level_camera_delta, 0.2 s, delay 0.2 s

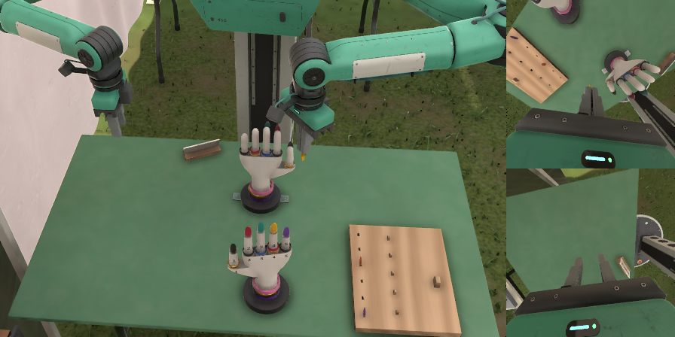R -309 896 1014, 1 100 1, 7 -1 100, 31. L 98 850 898, 0 100 2, -58 -2 82, 1. Base. Camera 1094, 0 71 70, 100 1 0

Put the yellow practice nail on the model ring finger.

R500500500500500500500 L436445547502550501499 B500500500
